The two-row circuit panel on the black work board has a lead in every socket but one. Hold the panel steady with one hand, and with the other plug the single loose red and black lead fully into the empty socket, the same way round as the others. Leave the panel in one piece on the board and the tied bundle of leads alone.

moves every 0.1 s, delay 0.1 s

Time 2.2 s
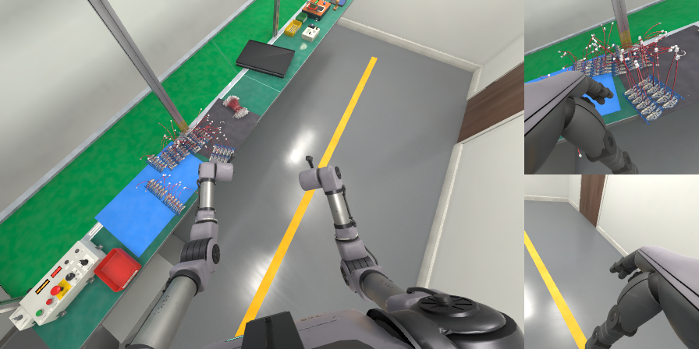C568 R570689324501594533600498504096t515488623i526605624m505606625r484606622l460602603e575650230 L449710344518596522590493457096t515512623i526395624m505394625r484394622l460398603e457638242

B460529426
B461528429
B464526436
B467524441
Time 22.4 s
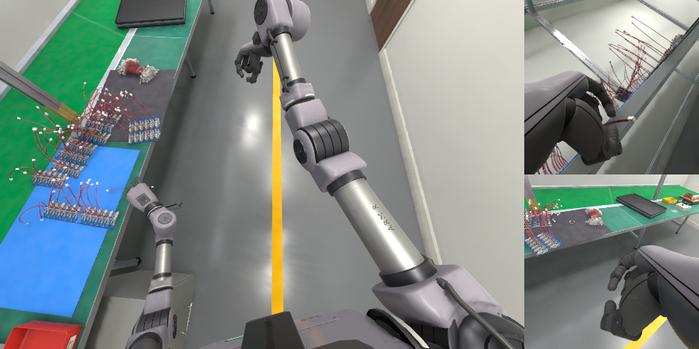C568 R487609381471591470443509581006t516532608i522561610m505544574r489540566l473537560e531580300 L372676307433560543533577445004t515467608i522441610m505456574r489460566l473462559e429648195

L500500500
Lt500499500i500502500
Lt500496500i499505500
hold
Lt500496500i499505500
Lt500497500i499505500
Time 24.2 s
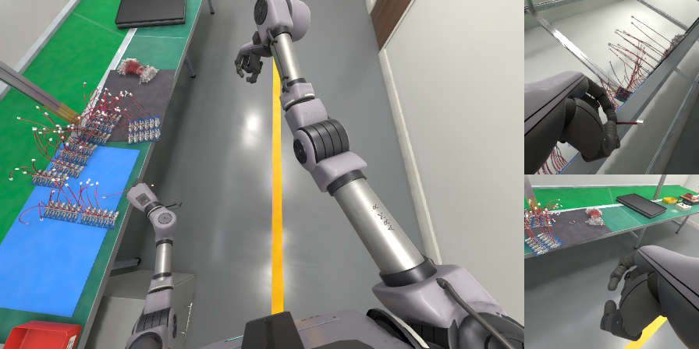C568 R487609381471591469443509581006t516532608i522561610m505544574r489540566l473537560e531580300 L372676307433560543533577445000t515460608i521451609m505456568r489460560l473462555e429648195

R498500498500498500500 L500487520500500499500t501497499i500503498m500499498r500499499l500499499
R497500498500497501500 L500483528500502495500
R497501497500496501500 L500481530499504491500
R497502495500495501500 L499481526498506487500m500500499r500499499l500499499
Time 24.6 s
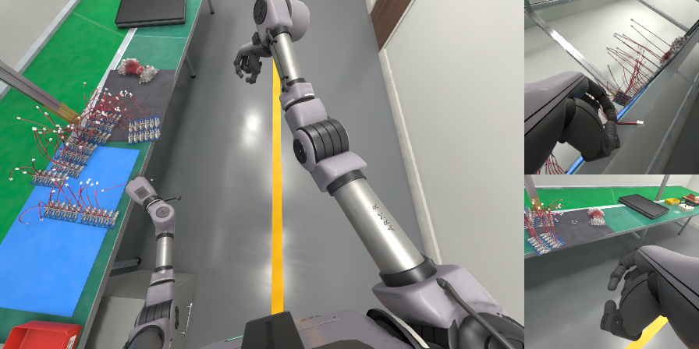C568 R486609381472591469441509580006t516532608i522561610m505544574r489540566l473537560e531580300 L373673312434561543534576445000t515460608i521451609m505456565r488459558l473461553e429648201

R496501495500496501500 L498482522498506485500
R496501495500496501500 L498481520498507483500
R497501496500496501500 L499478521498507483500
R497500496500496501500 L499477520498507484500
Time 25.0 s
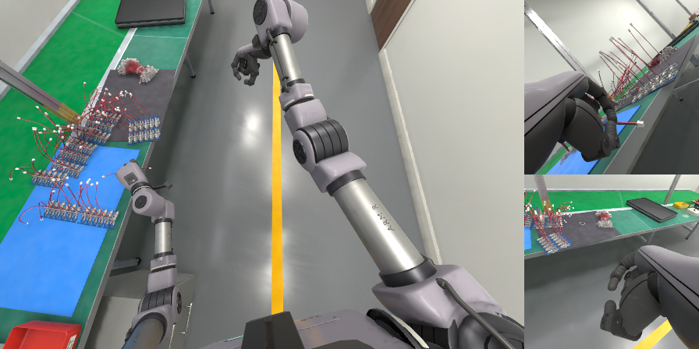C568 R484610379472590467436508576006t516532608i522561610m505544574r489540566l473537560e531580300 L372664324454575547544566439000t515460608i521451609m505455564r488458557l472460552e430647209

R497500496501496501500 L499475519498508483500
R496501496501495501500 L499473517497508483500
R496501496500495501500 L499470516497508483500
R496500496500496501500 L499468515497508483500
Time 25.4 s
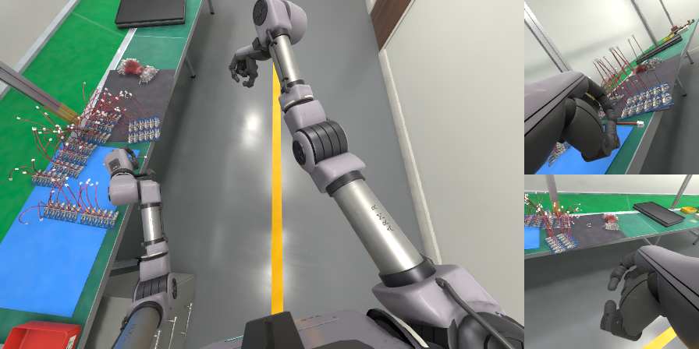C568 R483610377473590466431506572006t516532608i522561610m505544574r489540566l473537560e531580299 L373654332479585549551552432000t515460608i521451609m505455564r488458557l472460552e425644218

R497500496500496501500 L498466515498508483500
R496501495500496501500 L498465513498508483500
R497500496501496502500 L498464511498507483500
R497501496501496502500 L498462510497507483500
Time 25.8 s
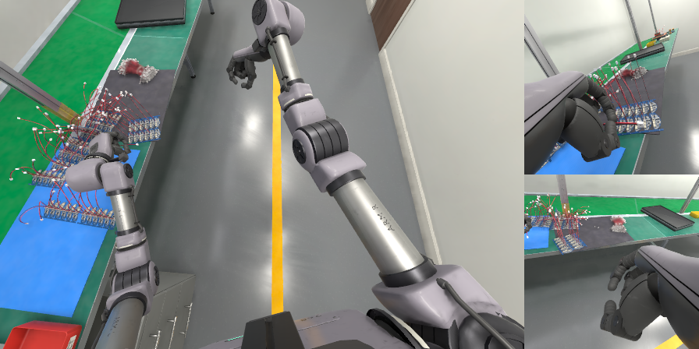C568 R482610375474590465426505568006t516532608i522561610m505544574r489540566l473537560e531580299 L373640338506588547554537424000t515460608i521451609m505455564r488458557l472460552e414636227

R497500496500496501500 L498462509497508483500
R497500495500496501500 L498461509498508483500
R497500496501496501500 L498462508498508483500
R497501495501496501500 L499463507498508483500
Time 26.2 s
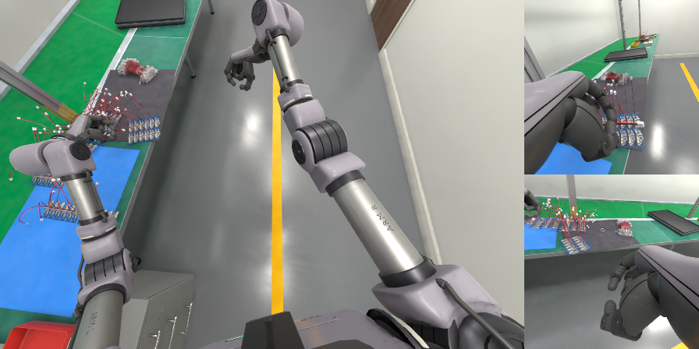C568 R480610373474590464423503563006t516532608i522561610m505544574r489540566l473537560e531580299 L374624342532585542552521418000t515460608i521451609m505455564r488458557l472460552e403625235

R497500495500496502500 L499464506498508484500
R497500496500496502500 L498465506498507484500
R497501497500496501500 L499467505498507483500
R497500496501496501500 L499469505498508483500
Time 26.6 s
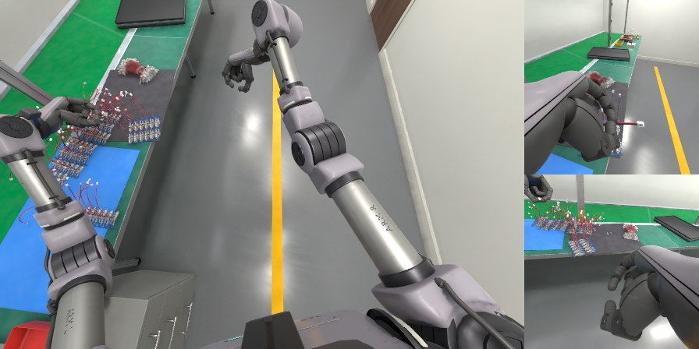C568 R479610371474590464419501559006t516532608i522561610m505544574r489540566l473537560e531581299 L374611344553577536547509412000t515460608i521450609m505455564r488458557l472460552e396611243

R497500496501496501500 L499472505498508484500
R497500496501496502500 L500475505498507483500
R497500496500496502500 L500478505497507483500
R498500496500496501500 L500483504498506486500
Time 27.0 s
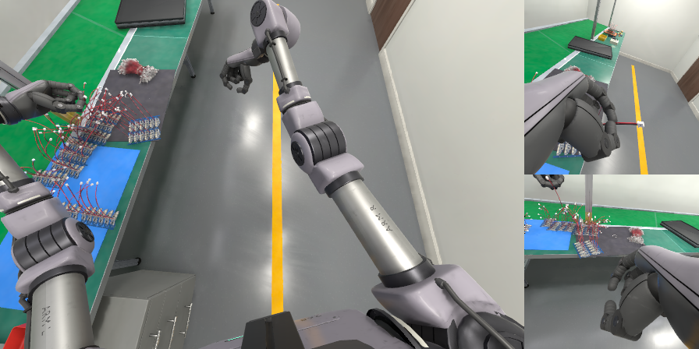C568 R478610370475590464416498554006t516532608i522561610m505544574r489540566l473537560e530581299 L375596346576560525536494407000t515460608i521450609m505455564r488458557l472460552e394596251

R498500497500497501500 L500487503499505489500
R499500498501498501500 L500492502499504491500
R499500498 L500495502499503494500
R500500499500499500500 L500498501499502497500
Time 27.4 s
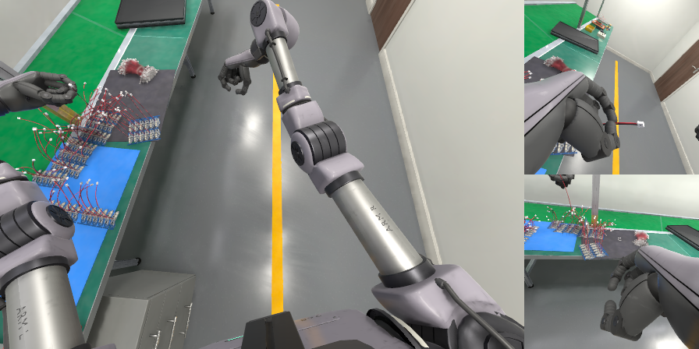C568 R477610368475589463413497550006t516532608i522561610m505544574r489540566l473537560e530581299 L375590347587546518527487405000t515460608i521450609m505455564r488458557l472460552e393583256

hold
hold
hold
hold
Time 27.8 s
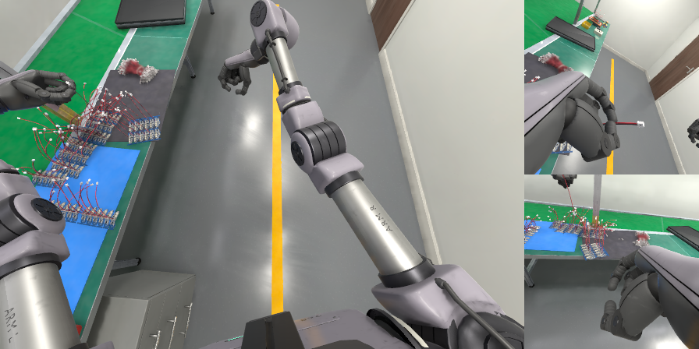C568 R477610368476589463413497549006t516532608i522561610m505544574r489540566l473537560e530581299 L376589348589543515524485404000t515460608i521450609m505455564r488458557l472460552e394578258

L501500500
L502500500 B501501501
L503500500 B501502501
R499500500 L504500501 B502503502
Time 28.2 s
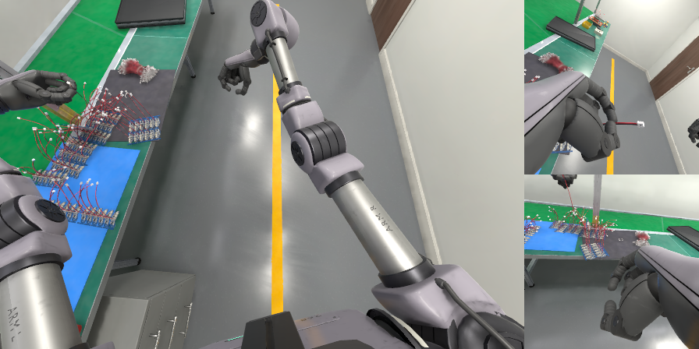C568 R477610368476589463413497549006t516532608i522561610m505544574r489540566l473537560e530581299 L376589348589543515524484404000t515460608i521450609m505455564r488458557l472460552e394580258

L506500501 B502504502
L508500501500501500500 B502505502
L509500501 B502505502
L510500501 B503506503
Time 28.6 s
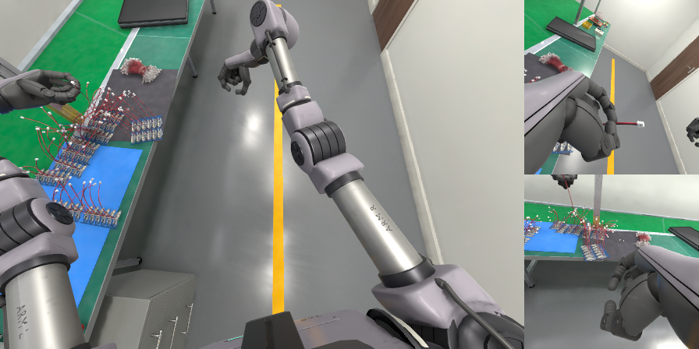C568 R477610368476589463413497549006t516532608i522561610m505544574r489540566l473537560e530581299 L379589348589543515524485404000t515460608i521450609m505455564r488458557l472460552e395583257

L511500502 B504507504
L512500502500501499500 B504507504
L513499502 B504508504
L515500501500501500500 B504509505
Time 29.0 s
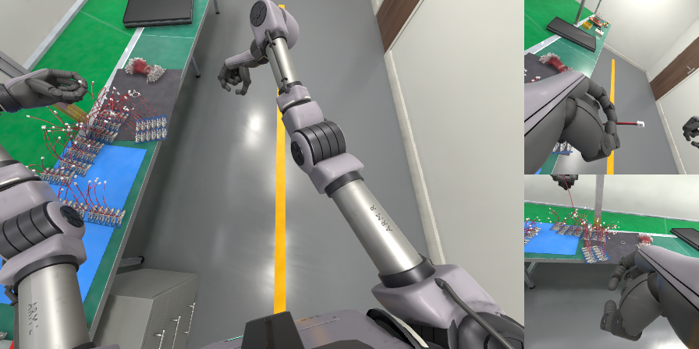C568 R477610368475589463413497549006t516532608i522561610m505544574r489540566l473537560e531581299 L384589349589543514523484404000t515460608i521450609m505455564r488458557l472460552e396588257

L516500501500501500500 B505510505
L516500502500502500500 B505511506
L517500502 B506511506
L519500502 B506511506
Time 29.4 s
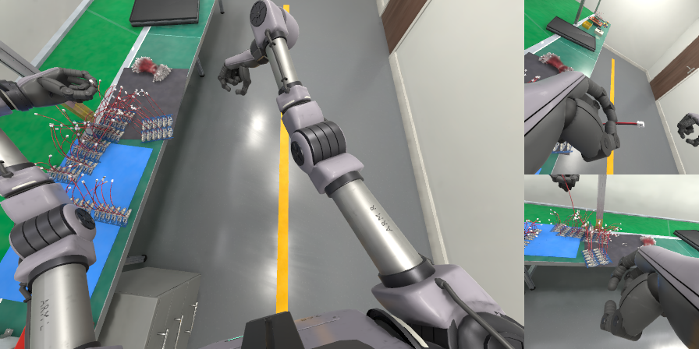C568 R477610368476589463413497549006t516532608i522561610m505544574r489540566l473537560e531581299 L391589349589543513521485403000t515460608i521450609m505455564r488458557l472460552e398593256

L520501502500501500500 B506512506
L521500502500502500500 B506513506
L520500501500502500500 B506513506
L522500502500502500500 B507514507
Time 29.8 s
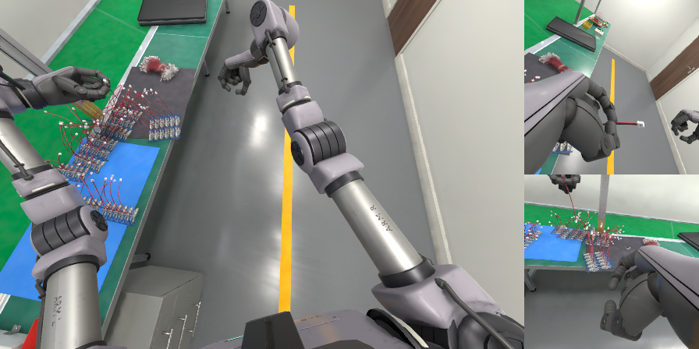C568 R477610368476589463413497549006t516532608i522561610m505544574r489540566l473537560e531581299 L399589350590543511519485403000t515460608i521450609m505455564r488458557l472460552e401598256

L523500502 B507514508
L523500502500502499500 B507514508
L524500501 B507515507
L525500501500502500500 B508516507
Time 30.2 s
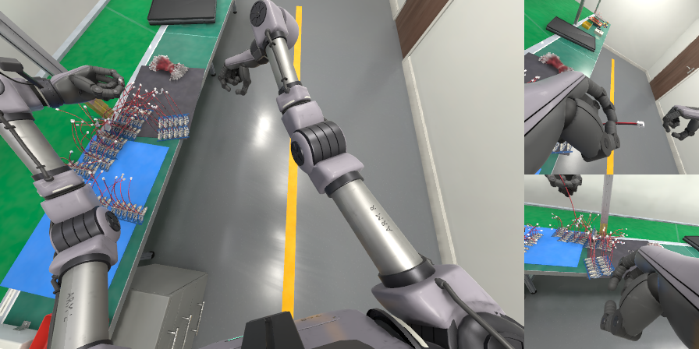C568 R477610368476589463413497549006t516532608i522561610m505544574r489540566l473537560e530581299 L408589351590543509517485403000t515460608i521450609m505455564r488458557l472460552e404602257

L524500501 B508515508
L525499501500502500500t500497498 B508515509
L526500501500502500500 B507516508
L526501501500502500500 B507516508
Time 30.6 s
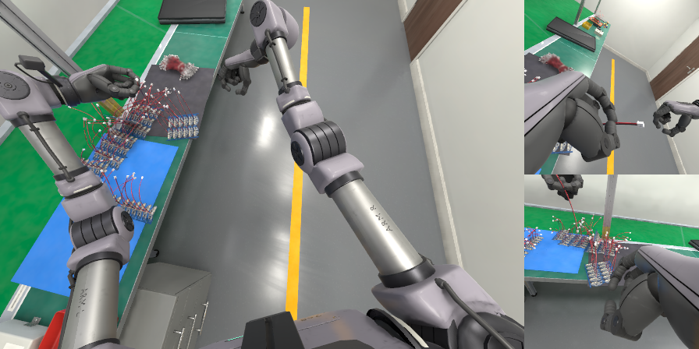C568 R477610368476590463413497549006t516532608i522561610m505544574r489540566l473537560e531581299 L419589351590543507515485402000t515460608i521451609m505455564r488458557l472460552e410606258

L526500501500502500500 B508516508
L526499501 B508516508
L526500501500502500500 B508516508
L526500500 B508516508
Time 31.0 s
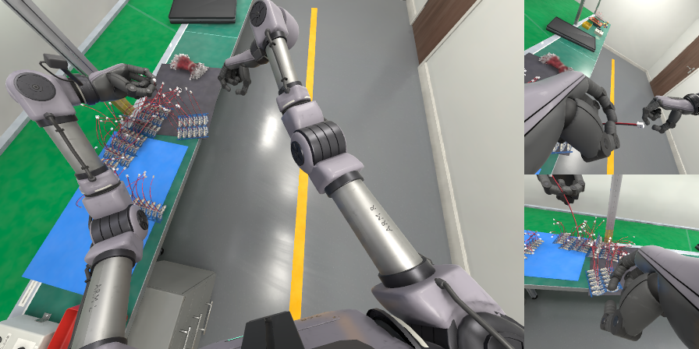C568 R477610368476590463413497549006t516532608i522561610m505544574r489540566l473537560e531581299 L431589351590543505513485402000t515460607i521451609m505455564r488458557l472460552e417610260

L526500499500502500500 B508516509
L525500500500502500500 B508516508
L525500500500502500500 B508516508
L525500500 B508515508
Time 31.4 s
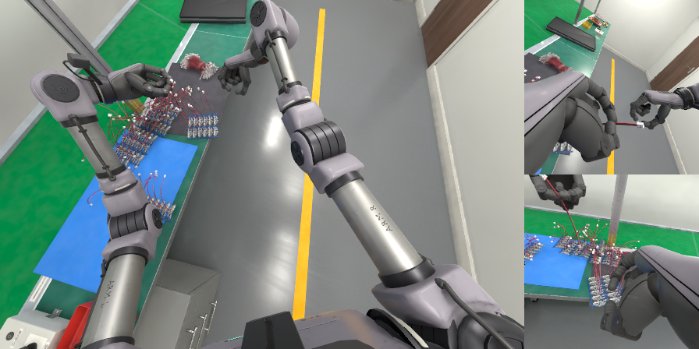C568 R477610368476589463413497549006t516532608i522561610m505544574r489540566l473537560e531581299 L442589351590543502510485402000t515460607i521451609m505455564r488458557l472460552e424613262

L524500499500502500500 B507515508
L525501499 B507515508
L523500499500502500500 B507514507
L522500500 B507514507
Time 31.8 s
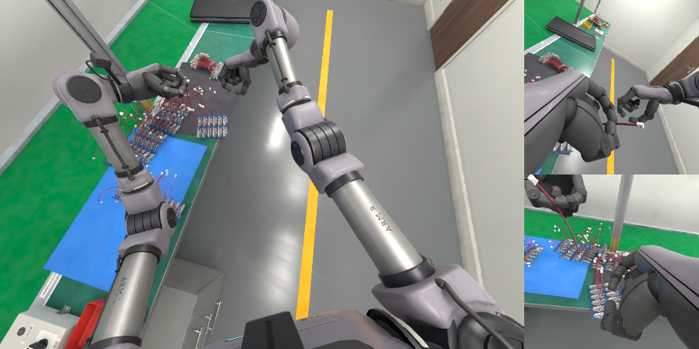C568 R477610368476589463413497549006t516532608i522561610m505544574r489540566l473537560e530581299 L451589351590543501508485402000t515460607i521451609m505455564r488458557l472460552e431615263

L522499500500501500500 B507514507
L522500499500501500500 B506513507
L520500498500502500500 B506512506
L520500498 B506512506
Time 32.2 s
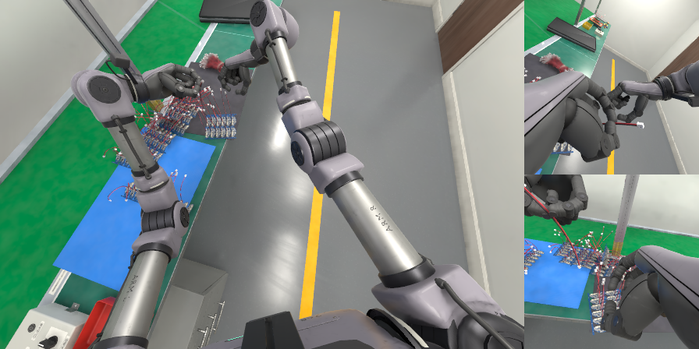C568 R477610368475589463413497549006t516532608i522561610m505544574r489540566l473537560e531581299 L461589350590543499506485401000t515460607i521451609m505455564r488458557l472460552e440616265

L520500499500501500500 B506512506
L517500499500501500500 B506511506
L517500499 B505511506
L516500499500501500500 B505510505
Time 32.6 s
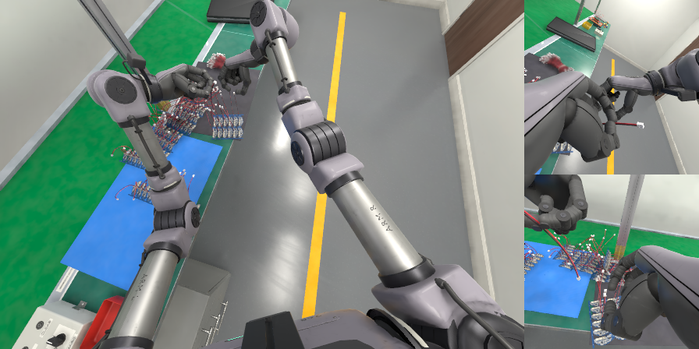C568 R477610368476589463413497549006t516532608i522561610m505544574r489540566l473537560e531581299 L469589350590543497504485401000t515460607i521451609m505455564r488458557l472460552e447617265

L515500499 B504509504
L513500499500501500500 B504508504
L512500499500501500500 B504508504
L511500499 B504507504
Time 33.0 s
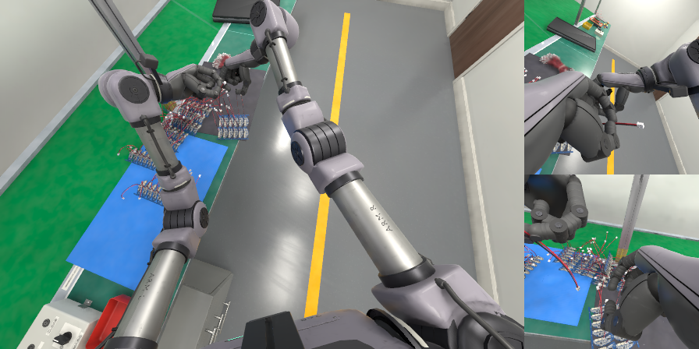C568 R477610368476590463413497549006t516532608i522561610m505544574r489540566l473537560e531581299 L475589349590543496503485401000t515460607i521451609m505455564r488458557l472460552e452617265

L509500499500501500500 B503506503
L509500499 B502505503
L509500499 B502504502
L506500499 B502504502
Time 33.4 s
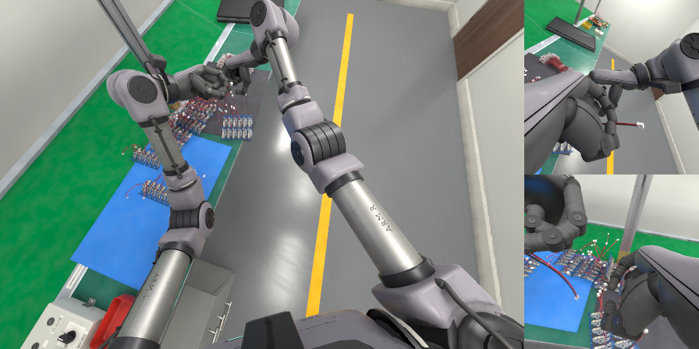C568 R477610368476590463413497549006t516532608i522561610m505544574r489540566l473537560e530581299 L479589349590543495502485401000t515460607i521451609m505455564r488458557l472460552e456617266

L504500500
L502500500 B501502501
L502500500
L502500500
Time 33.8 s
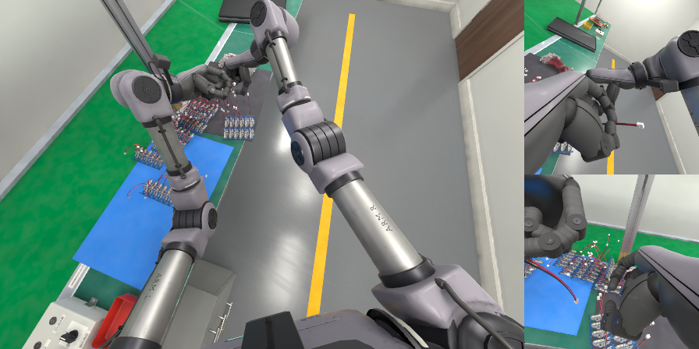C568 R477610368476589463413497549006t516532608i522561610m505544574r489540566l473537560e530581299 L480589349590543495502485401000t515460607i521451609m505455564r488458557l472460552e458617265

hold
hold
hold
R497508493503503499500
R494516487505506498500
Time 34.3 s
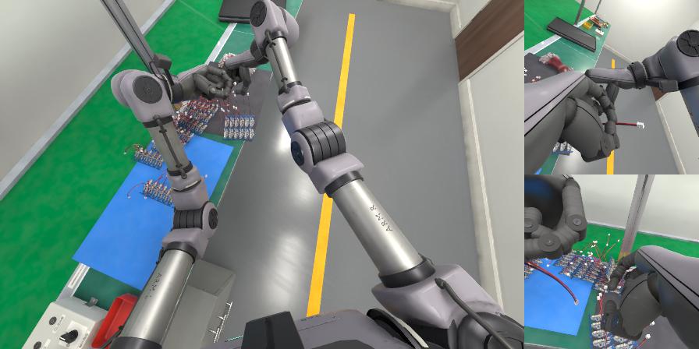C568 R477610368476589463413497549006t516532608i522561610m505544574r489540566l473537560e530581299 L481589349590543495502485401000t515460607i521451609m505455564r488458557l472460552e458617265

R493520483505506498500
R495514486504505498500
R498507494
R499502499
